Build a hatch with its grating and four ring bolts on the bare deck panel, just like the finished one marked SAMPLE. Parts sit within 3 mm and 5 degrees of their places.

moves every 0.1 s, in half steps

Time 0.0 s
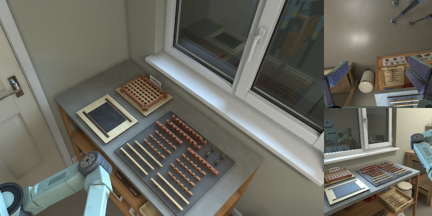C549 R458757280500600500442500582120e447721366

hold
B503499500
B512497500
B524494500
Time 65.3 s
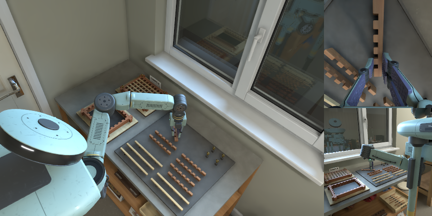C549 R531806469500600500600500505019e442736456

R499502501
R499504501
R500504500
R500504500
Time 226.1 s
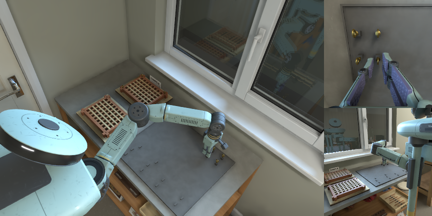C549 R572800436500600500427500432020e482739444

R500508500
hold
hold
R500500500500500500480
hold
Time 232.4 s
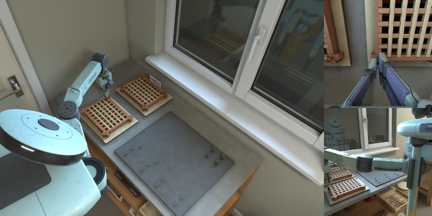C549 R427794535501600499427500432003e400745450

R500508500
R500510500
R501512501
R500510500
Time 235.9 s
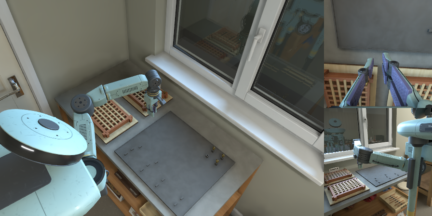C549 R501788492500600500431500427020e417737454

R593500445500498500500
R595500444500498500500
R595500446
R596500445500498500500
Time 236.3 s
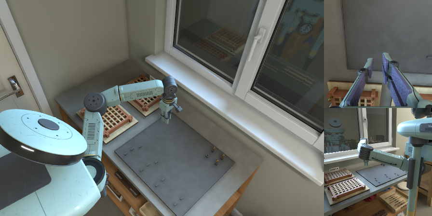C549 R521788480500600500432500426020e432736455

R595500444
R595500444501498499500
R596500445501496499500
R596500445
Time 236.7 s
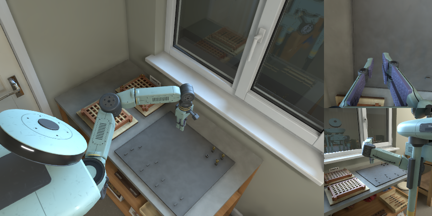C549 R541788468500600500434500425020e449735455

R593500445
R595500444500498500500
R597500443
R596500445501498499500
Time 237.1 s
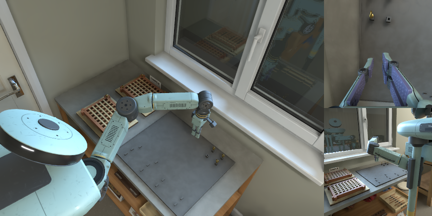C549 R558788458499600500435499424020e469736450

R596502445500498497500
R588506448
R578510453501498499500
R560514466
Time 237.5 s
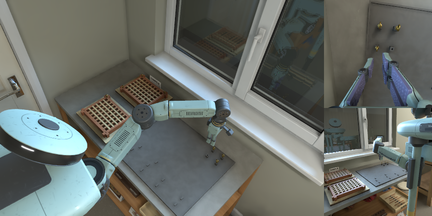C549 R578790446499600500436500423020e487738441

R533514482
R514512494
hold
hold
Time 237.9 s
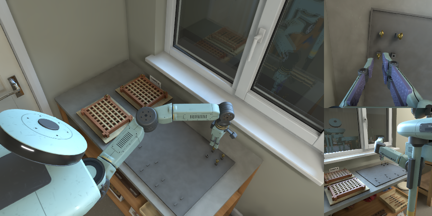C549 R581792444500600500436500423020e492739438

R500500500
hold
R500504500500502500500
R499514499500506500500
R499526499500510500500
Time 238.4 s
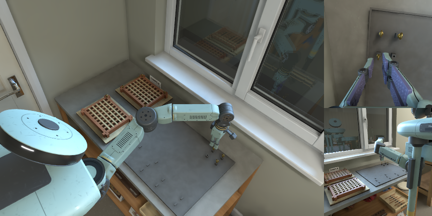C549 R581793444500600500434500425020e491740438

R499538499500516500500
R499538499500516500500
R499526499500510500500
R500516500500506500500
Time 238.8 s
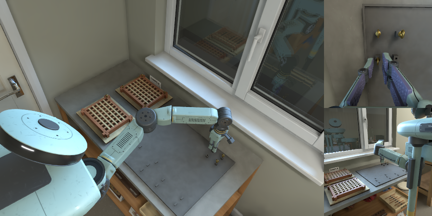C549 R581800444500600500427500431020e491743440

hold
hold
R500500500500500500480
hold
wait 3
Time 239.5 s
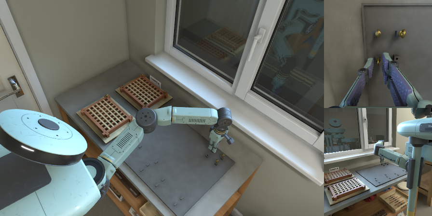C549 R581801444500600500427500432019e491744440

hold
hold
hold
hold
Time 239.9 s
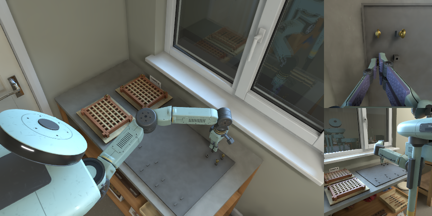C549 R581801444500600500427500432004e491744440

hold
R500498500
R500486500
R499468501
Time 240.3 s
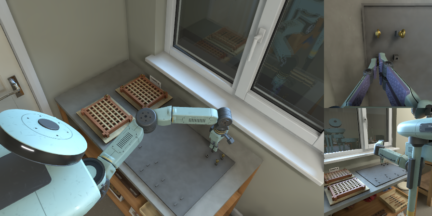C549 R581800444500600500427500432003e491743440

R487444505
R473428511
R445434523
R418454535
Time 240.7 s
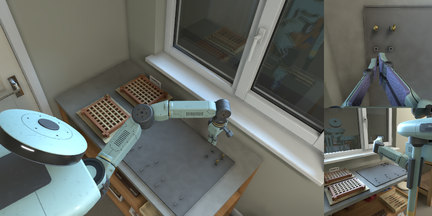C549 R575787446500600501427501432003e485736441

R399478545
R394490548
R391498548
R392502547
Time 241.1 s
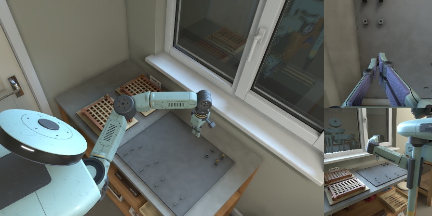C549 R554783456501600501427501432003e464733451

R394502545
R394502545
R394502545
R392502547
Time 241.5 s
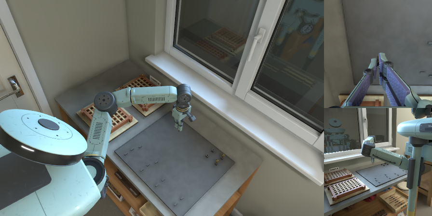C549 R531784466501600501427501432003e442733455

R395500547
R392500547
R392500547
R394502545
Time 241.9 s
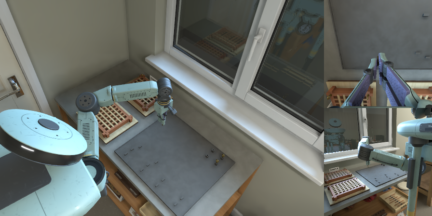C549 R509784475501600501427501432003e422734453

R395502547
R397500545
R397500545
R392504547
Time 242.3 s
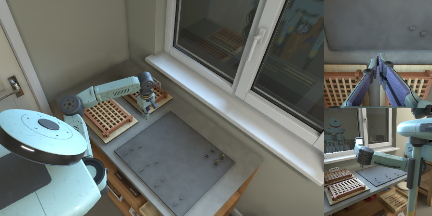C549 R489784484500600500427500432003e405736449

R398508544
R405512542
R426520532
R450528521
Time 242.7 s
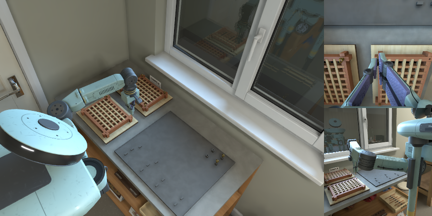C549 R467786494500600500427500432003e392739444

R476522511
R493514504
R500506500
hold
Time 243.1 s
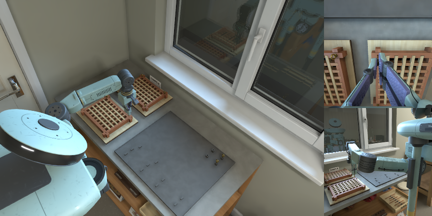C549 R464790495500600500427500432003e391741443

hold
hold
R500504500
R500508500
R500510500
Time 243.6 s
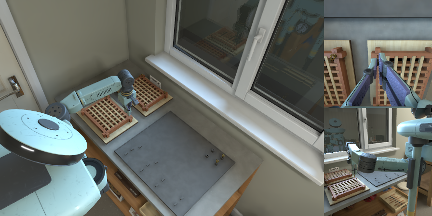C549 R464790495500600500427500432003e391741443

R501508501
R501508501
R500508500
R500508500
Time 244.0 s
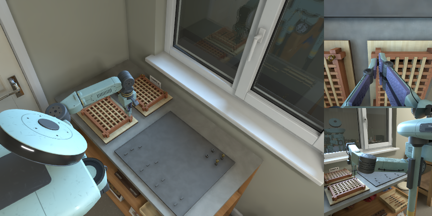C549 R464793495500600500427500432003e391742444

R500510500
R500510500
R500510500
R499510499
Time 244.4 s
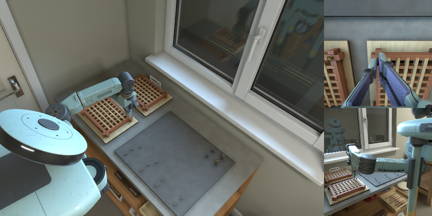C549 R464794495500600500427500432003e390743444

R500510500
R500508500
R500508500
R500510500
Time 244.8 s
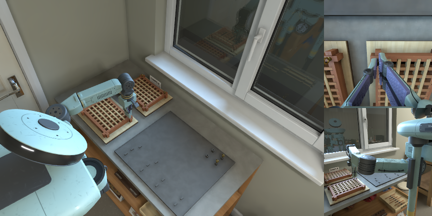C549 R464796495500600500427500432003e390744444

R500510500
R500508500
R500506500
R500504500
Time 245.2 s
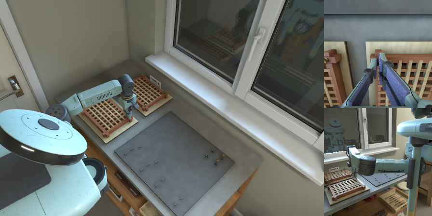C549 R464798495500600500427500432003e390745444

hold
hold
R500502500500500500510
R500502500500500500508
hold
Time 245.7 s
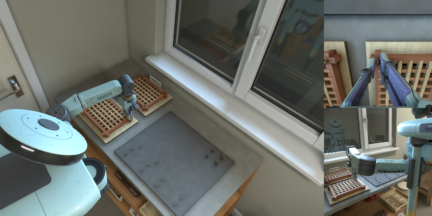C549 R464799495500600500427500432014e390745444

hold
R500492500
R500478500
R511464494
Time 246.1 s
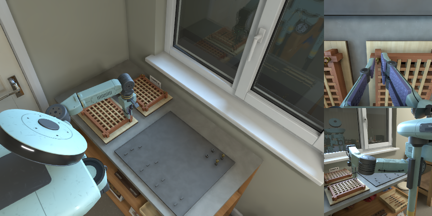C549 R464796495500600500427500432014e390744444

R538456478
R567460461500500500506
R586476449
R596488442
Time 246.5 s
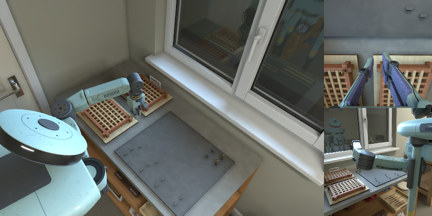C549 R479789487500600501427500432020e397739446

R597496441
R596500442
R596502442499500499500
R599500442
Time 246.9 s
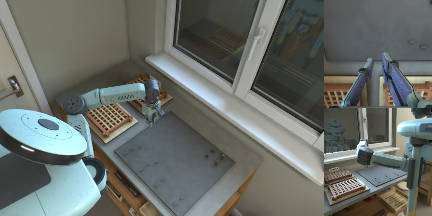C549 R496789476500600500427500432020e410737451

R599500442
R596500442
R596500442
R599500442
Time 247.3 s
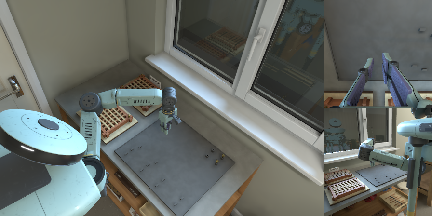C549 R520788462500600500427500432020e427735455

R599500442
R599500442
R597498441
R596500442
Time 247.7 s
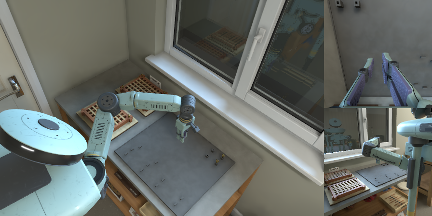C549 R538788451500600500427500432020e448734454

R596500442
R596500442
R596500442
R599500442
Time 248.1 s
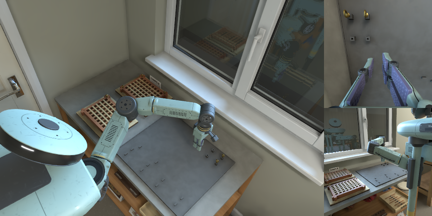C549 R561788437500600500427500432020e469734449

R597504443
R592506446
R581508452
R563512463
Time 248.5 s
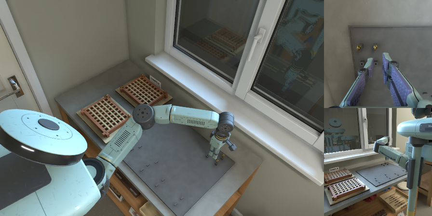C549 R579790426499600500427500432020e489736439

R538516478
R515514492
R504506501
R501502501
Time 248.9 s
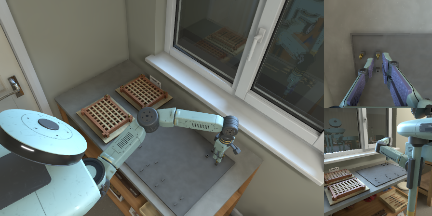C549 R583792424500600500427500432020e493738436

hold
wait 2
R500510500
R500522500
R500534500
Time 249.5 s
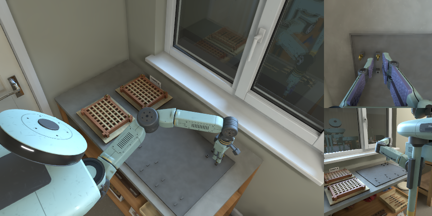C549 R583794424500600500427500432020e493739436

R500538500
R499530501
R499518501
R500508500
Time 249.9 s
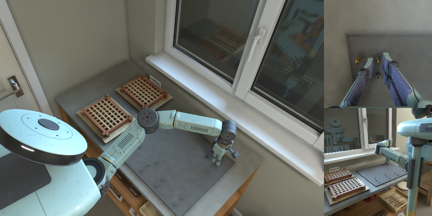C549 R583800424500600500427500432020e493742437

hold
hold
R500500500500500500480
hold
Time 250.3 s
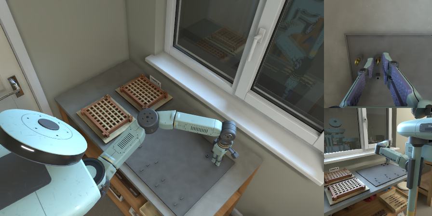C549 R583801424500600500427500432019e493742437

hold
hold
hold
hold
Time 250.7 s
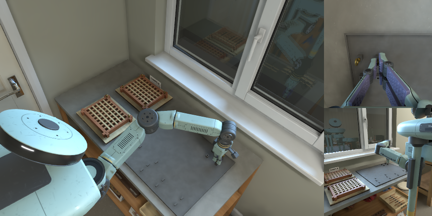C549 R583801424500600500427500432004e493742437

R500496500
R500484500
R497466500
R487444505
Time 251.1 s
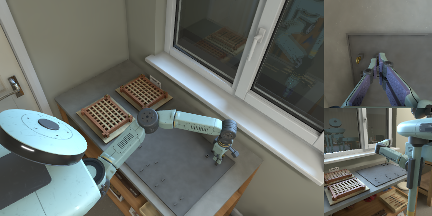C549 R583797424500600500427500432003e493740437

R475426512
R446434526
R419458536
R404480544499500501500
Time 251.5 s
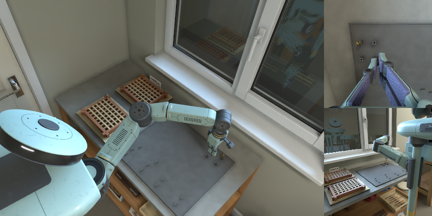C549 R572785429501600501427501432003e483733442

R398492544
R397498545
R398500544
R397500545e397490524
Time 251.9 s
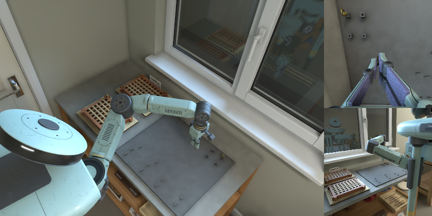C549 R551783438501600500427501432003e461731451

R397502545
R398502544
R399502545
R395500547
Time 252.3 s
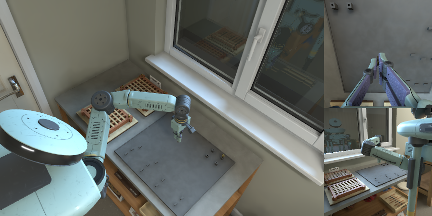C549 R532784446501600500427501432003e439730454

R399500545
R397502545
R399500545
R399500545
